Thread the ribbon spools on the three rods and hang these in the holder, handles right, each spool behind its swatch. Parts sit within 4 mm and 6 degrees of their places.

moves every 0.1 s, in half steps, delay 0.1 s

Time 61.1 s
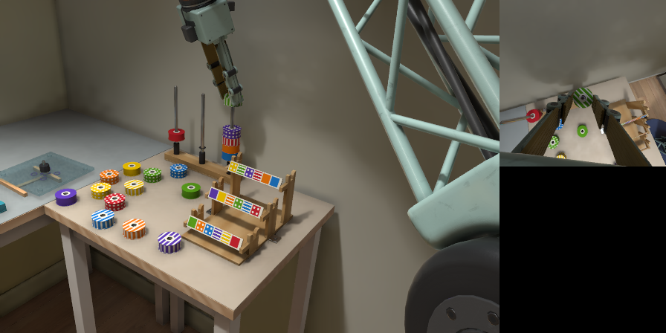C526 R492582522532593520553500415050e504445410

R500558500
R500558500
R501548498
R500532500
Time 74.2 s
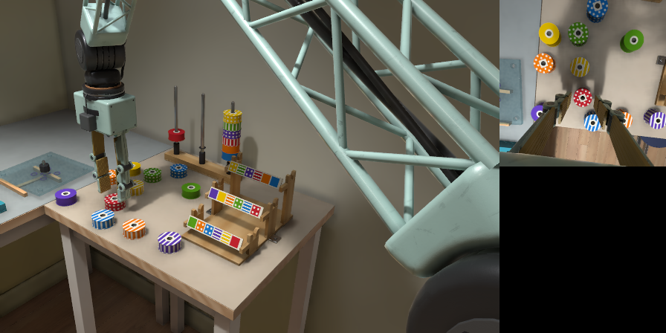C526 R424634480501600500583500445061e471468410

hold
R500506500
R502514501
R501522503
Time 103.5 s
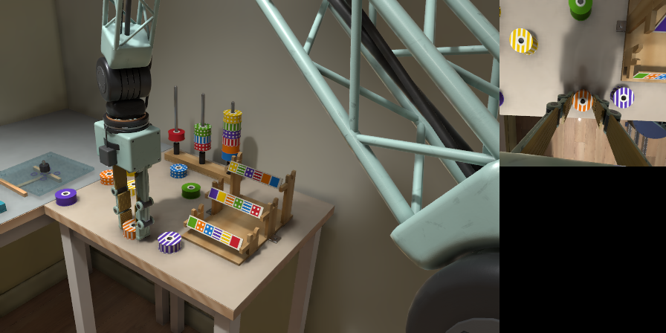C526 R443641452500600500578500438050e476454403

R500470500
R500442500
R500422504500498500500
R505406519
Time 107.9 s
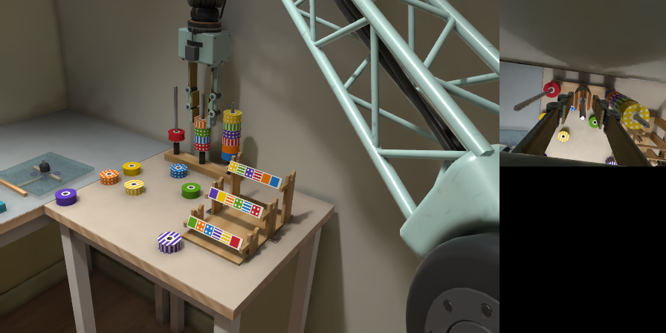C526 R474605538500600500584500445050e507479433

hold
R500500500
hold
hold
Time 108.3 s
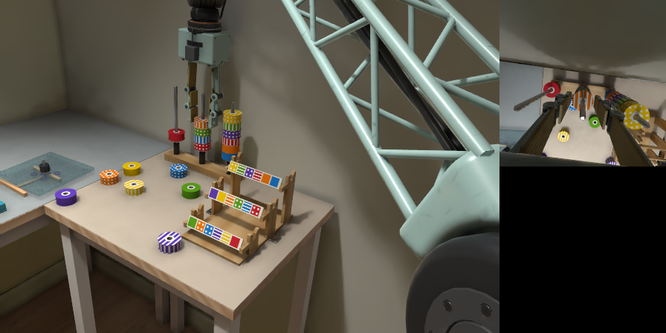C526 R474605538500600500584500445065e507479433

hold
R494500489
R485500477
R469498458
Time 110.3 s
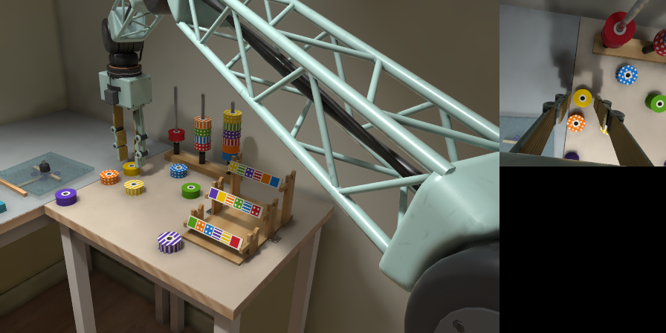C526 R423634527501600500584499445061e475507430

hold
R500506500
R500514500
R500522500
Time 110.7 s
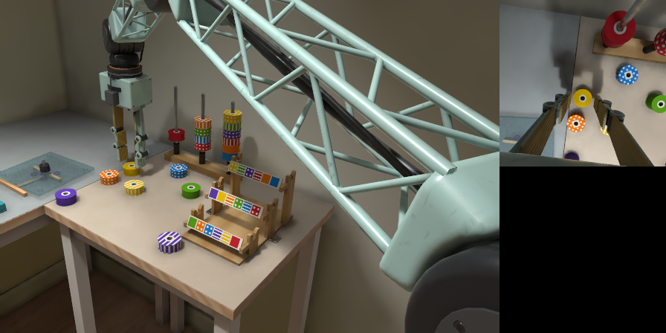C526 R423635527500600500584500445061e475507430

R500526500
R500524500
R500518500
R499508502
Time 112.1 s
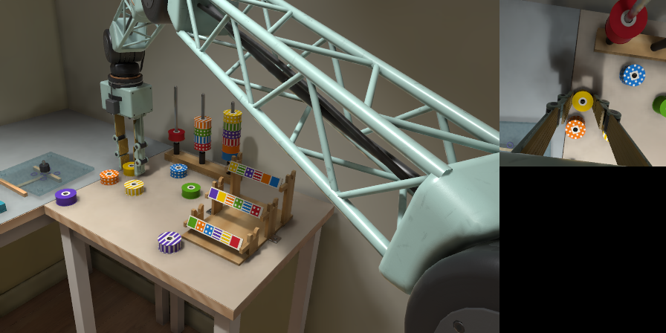C526 R423640527500600500584500445051e475511431

hold
R500490500
R500474500
R500448500
R503428499
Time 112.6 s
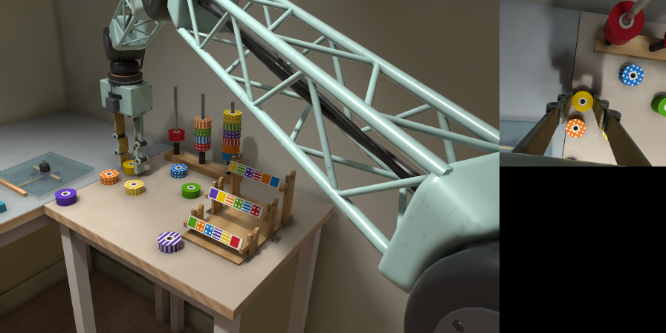C526 R423638527500600500584500445050e475509431

R512412498
R522404500
R535406503
R550412505
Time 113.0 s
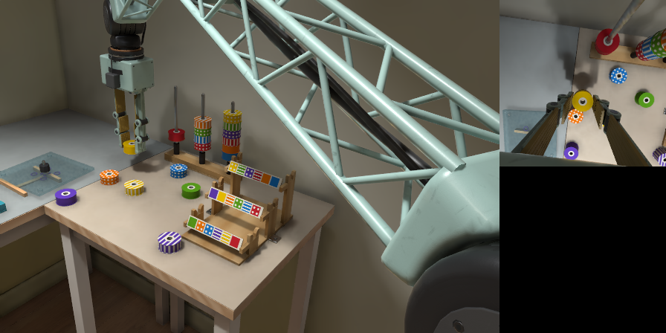C526 R425620527500600501584501445050e478496428

R562420507
R568422508
R568424508
R569424506
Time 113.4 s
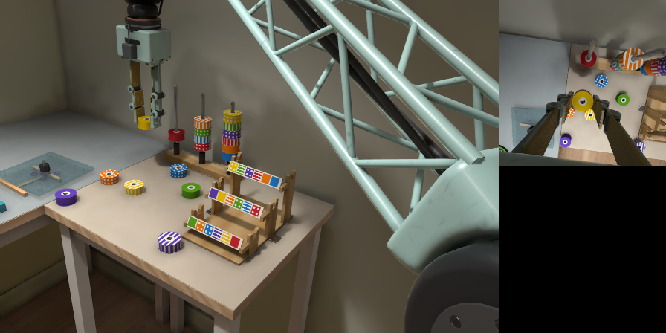C526 R438602528500600501584501445050e487481426

R569426506
R572426509
R575434517
R579448523
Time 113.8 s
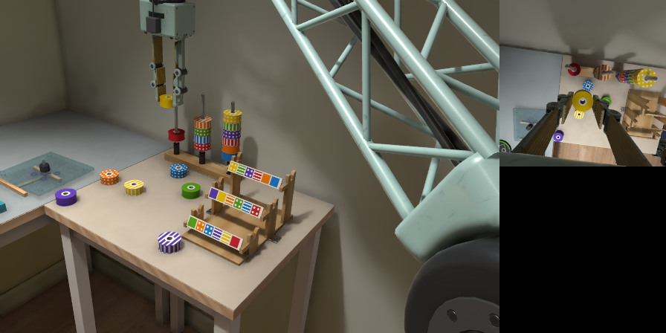C526 R453585530500600501584501445050e496468424

R578468531
R571486533
R550500526
R529502518
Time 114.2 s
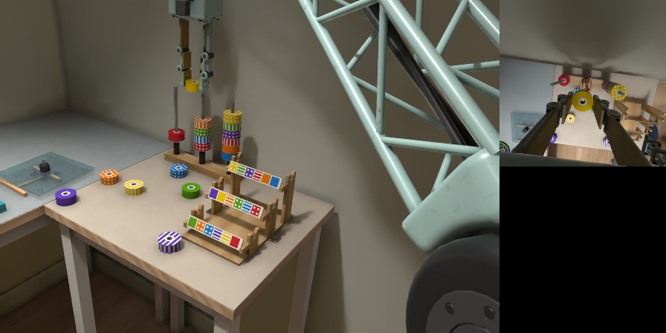C526 R470577536500600500584500445050e506467426

R512500509
hold
hold
R498508499
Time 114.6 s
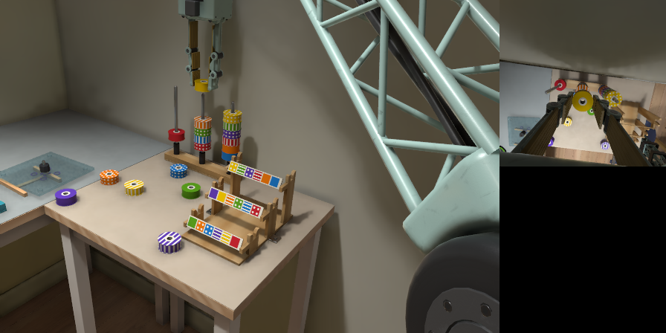C526 R474577538500600500584500445050e508468428

R500516500
R500522500
R500522500
R500526500
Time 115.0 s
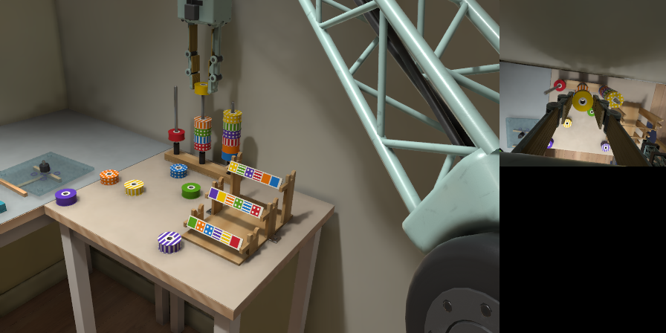C526 R474580538501600500584500445050e508469428

R500532500
R500546500
R500558500
R500558500
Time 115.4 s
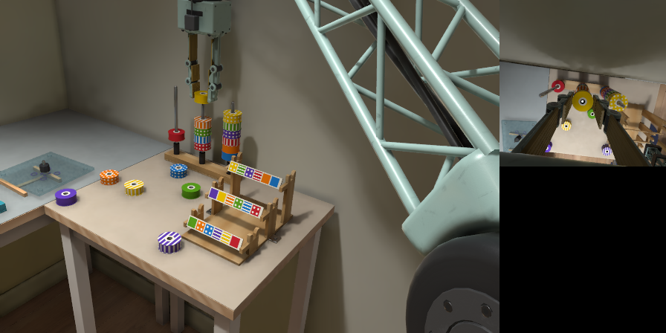C526 R474587538501600500584499445050e507472430

R500546500
R500532500
R500520500
R500508500
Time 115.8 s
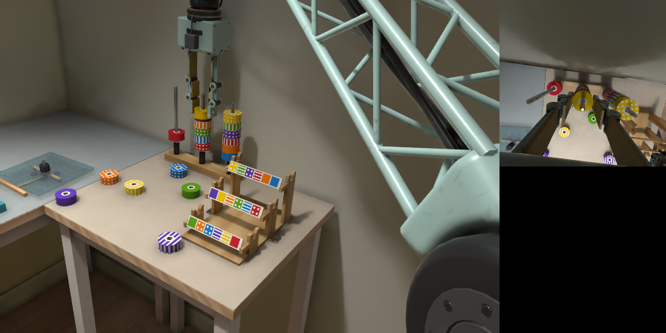C526 R474598538501600500584500445050e507476431

hold
hold
hold
R500500500500500500514
hold
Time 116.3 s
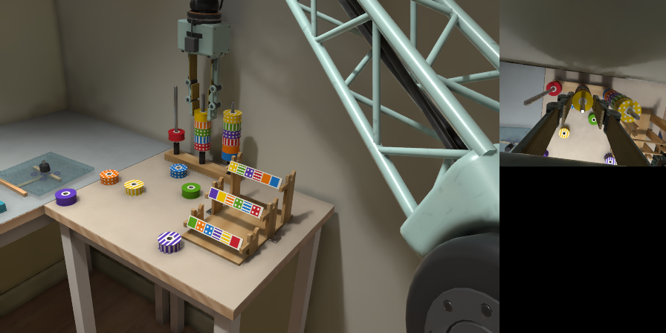C526 R474599538500600500584500445050e507476432

hold
hold
hold
hold
R494500489
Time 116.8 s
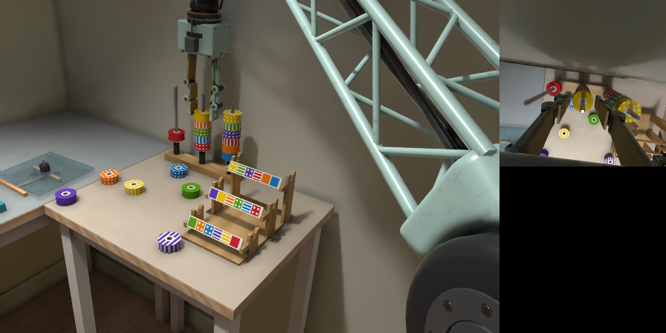C526 R474599538500600500584500445065e507476432

R483500474
R467500453
R453502434500500500496
R436506427
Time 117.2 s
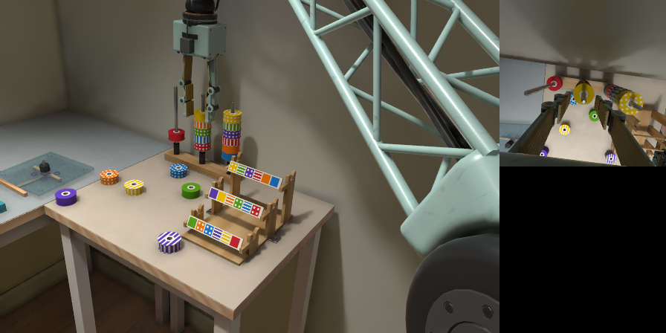C526 R470600533500600500584500445065e505471428

R424516431
R413528437
R410532445
R409530448
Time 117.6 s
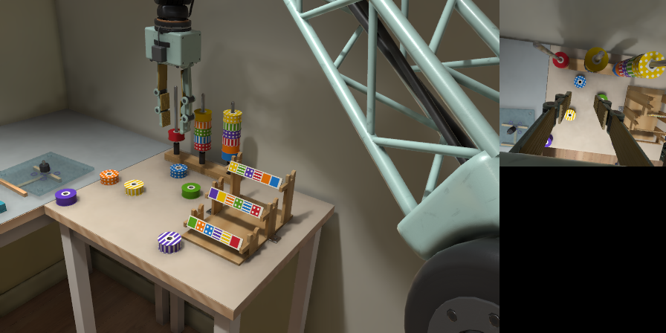C526 R454603518500600501584500445061e495464421

R409532448
R410534449
R410534449
R410532449
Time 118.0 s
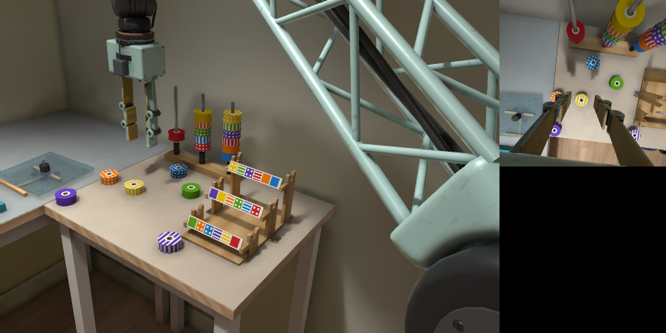C526 R434610506501600501584499445061e482467416

R409530448
R409532448
R409534448
R409534448
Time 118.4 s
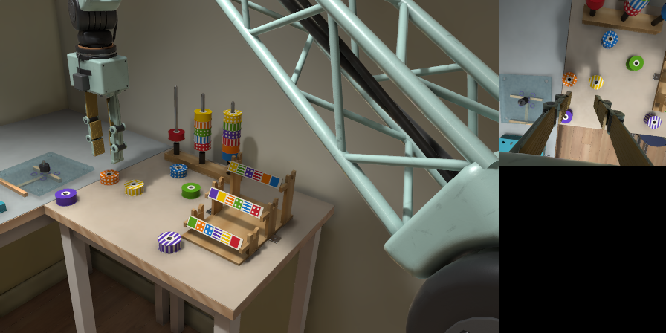C526 R414617495501600500584499445061e470472411

R414536451
R430548459
R449556471
R474550485
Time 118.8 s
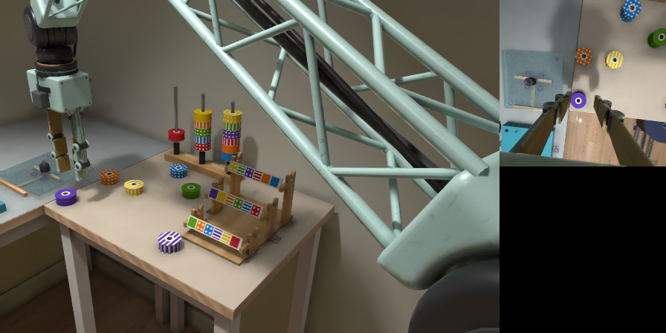C526 R396626485502600500584499445061e457479407

R491538494
R500516500
hold
hold
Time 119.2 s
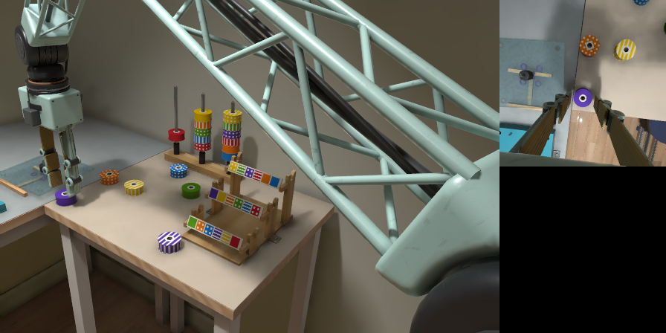C526 R392634483501600500584499445061e454484407

R500506500
R500516500
R500524500
R500526500
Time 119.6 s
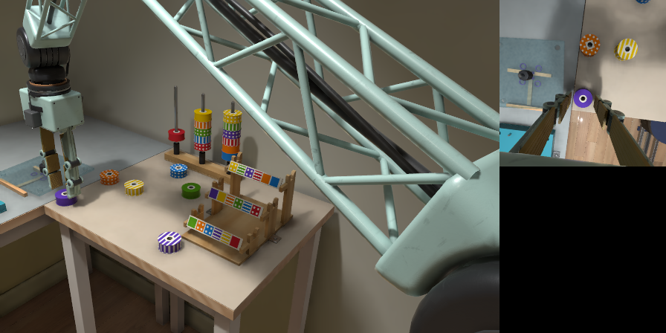C526 R392635483500600500584500445061e454485407

R500522500
R500516500
R500508500
hold
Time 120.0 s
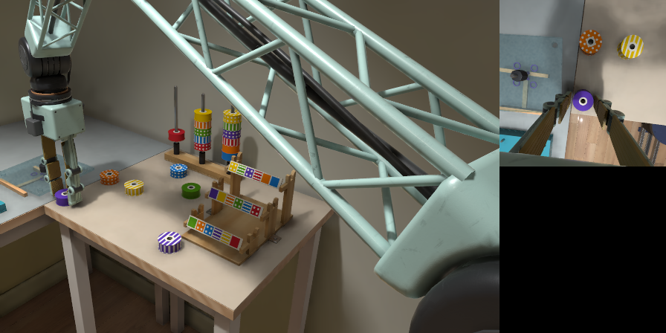C526 R392640483500600500584500445061e454488408

hold
R501500498500500500487
hold
hold
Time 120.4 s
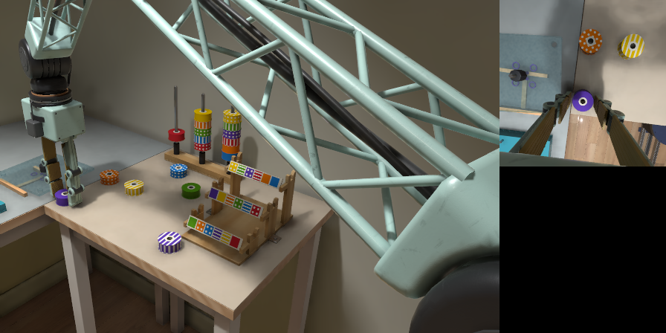C526 R392641483500600500584500445059e454488408

hold
R499500502500500500495
hold
R500500500
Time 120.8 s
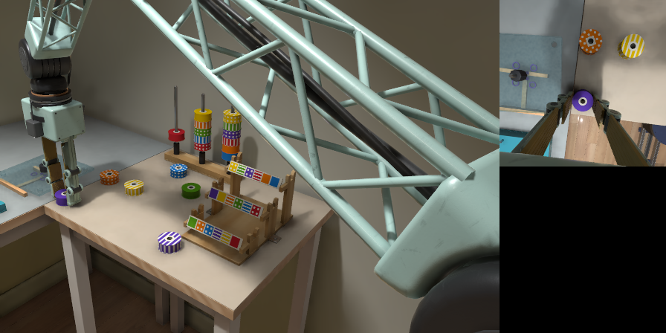C526 R392641483500600500584500445050e454488408

hold
hold
R500486500
R500468500
R506442502
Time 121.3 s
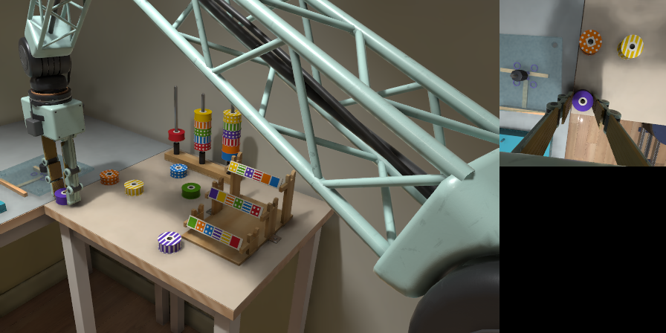C526 R392639483500600500584500445050e454487408

R515424510
R540420524
R560430539
R575440549
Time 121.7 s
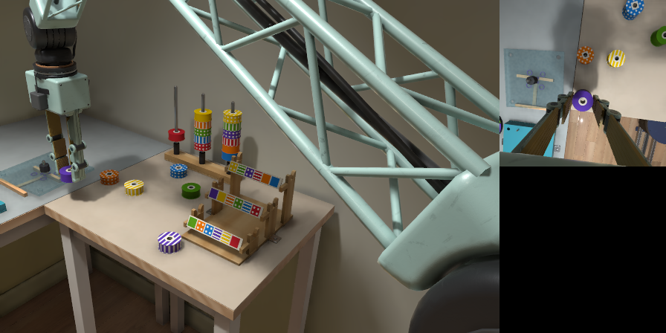C526 R398623486500600501584501445050e459477406

R581442552
R581444552
R581444552
R581444552
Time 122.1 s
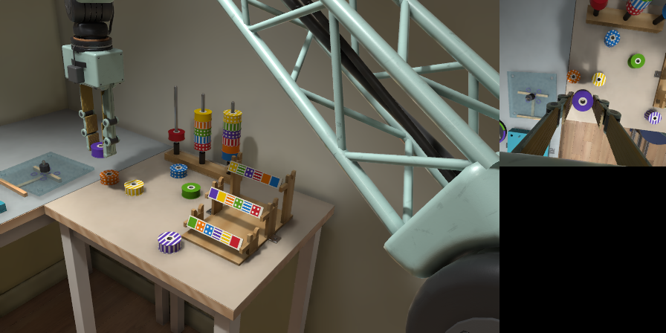C526 R415610497499600500584501445050e471469411

R581444552
R581444552
R581444552
R580444553
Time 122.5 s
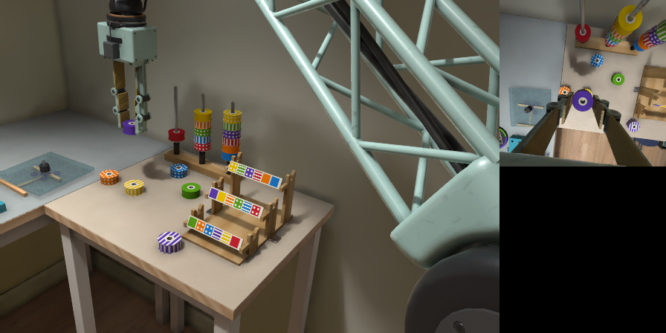C526 R433598509499600500584500445050e483464414

R581444552
R579446551
R581446552
R581450556
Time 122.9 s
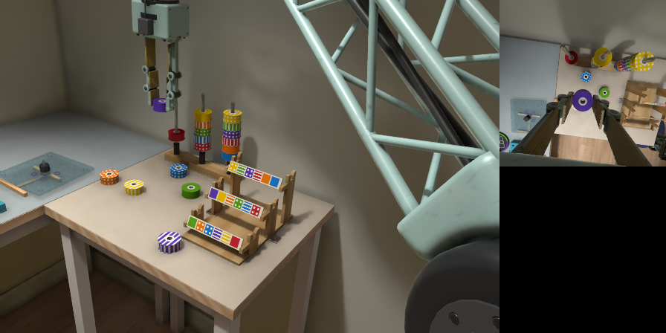C526 R451586520499600500584500445050e494461418

R580458558
R578474559
R568490557
R547498545
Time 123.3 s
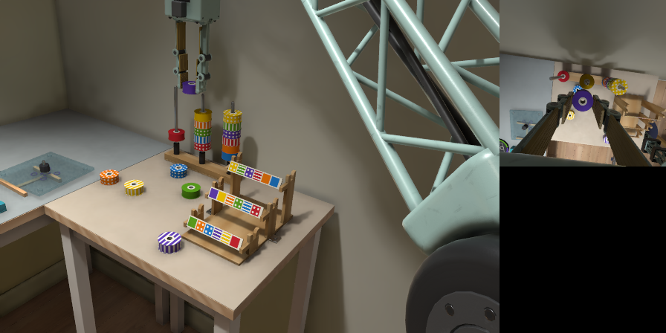C526 R468577532500600499584500445050e504463424

R529502529
R513502511
R503502503
hold
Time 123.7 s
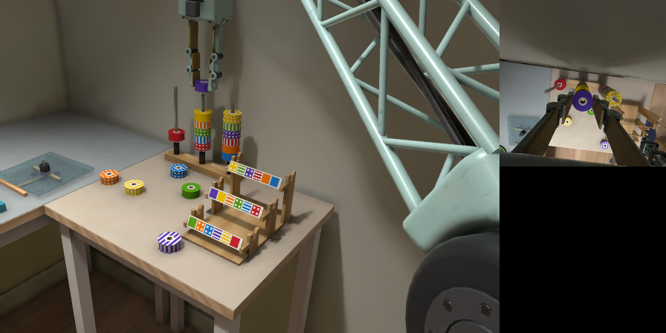C526 R474578538500600500584500445050e508468428

hold
R500508500
R499516502
R499522502
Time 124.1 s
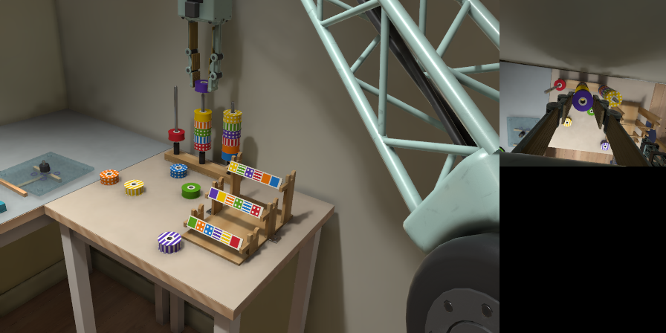C526 R474579538500600500584500445050e508468428

R500524500
R500530500
R498536499
R500544500
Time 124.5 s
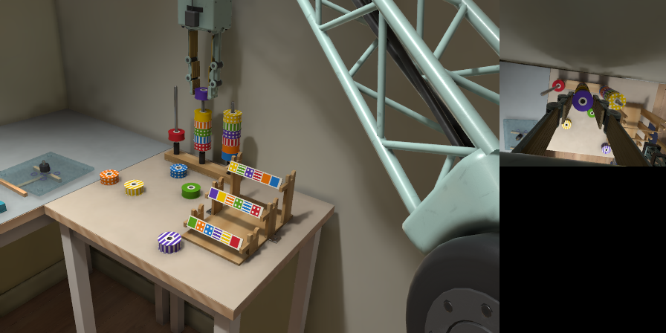C526 R474585538500600500584500445050e508470429

R500544500502500501500
R500536500
R500522500
R500508500
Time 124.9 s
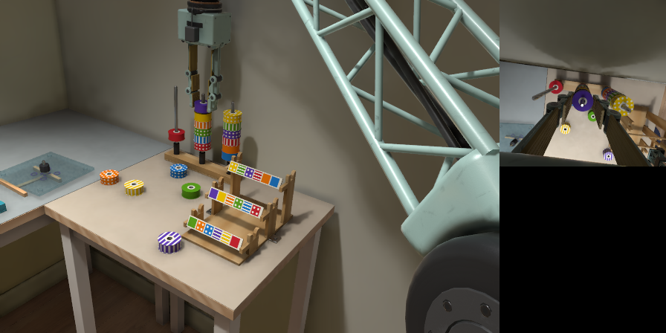C526 R474593538500600500584500445050e507473430

hold
hold
hold
R500500500500500500514
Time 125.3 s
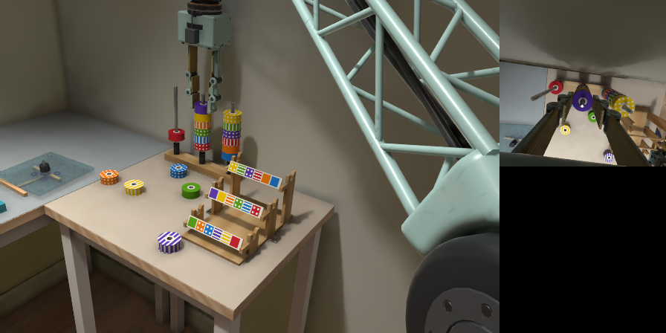C526 R474594538500600501584500445050e507473430

hold
hold
hold
hold
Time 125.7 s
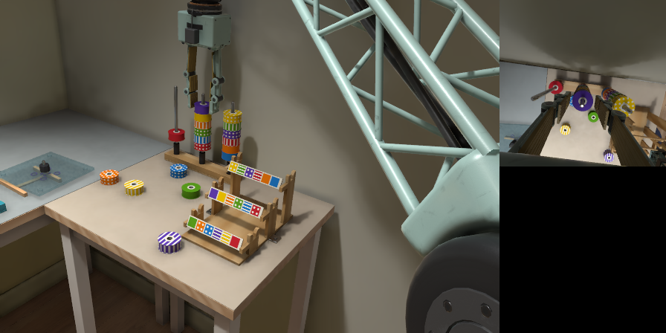C526 R474594538500600501584500445065e507473430

hold
R495500491
R487500480
R472500461
R460502443500500500496
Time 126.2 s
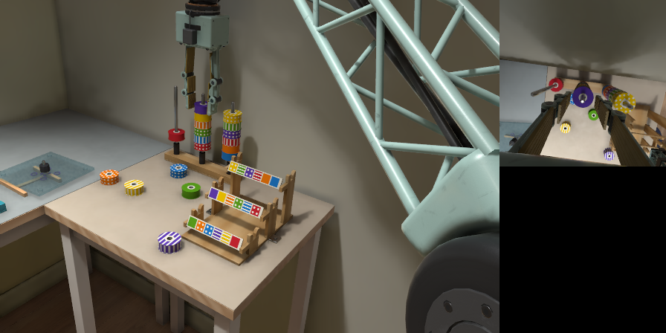C526 R472594535500600501584501445065e507471429

R449512432503498497500
R443522432507498494500
R436538438509496493500
R435550446509496493500
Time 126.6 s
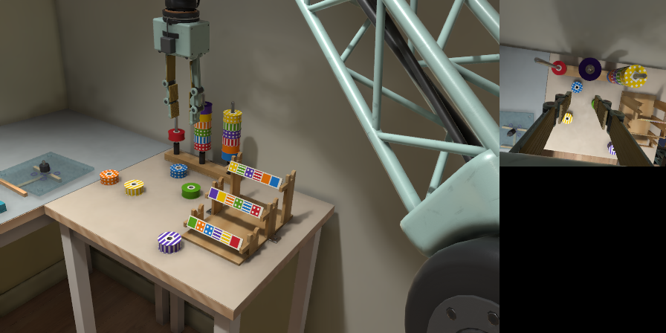C526 R460598521502600505584501446060e500461420

R436556451509496495500
R435558453509496495500
R435558453509496495500
R437558453509496495500
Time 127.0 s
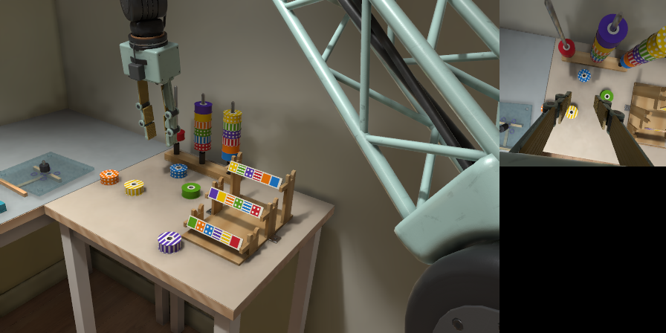C526 R446610510507599512586501449061e488459414

R439558452509496495500
R441562455509496495500
R454566464509498495500
R472564478508498497500
